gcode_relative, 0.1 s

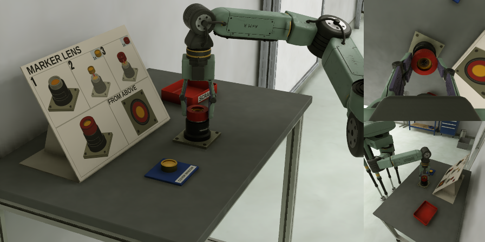R 700 0 88, 0 0 -100, 85 53 0, 56. Camera -95 1256 727, 51 -76 -41, -83 -56 0

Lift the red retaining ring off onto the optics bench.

G91 G1 X-0.2 Y-0.2 Z1.1 A0.0 B0.0 C11.8 S46.8
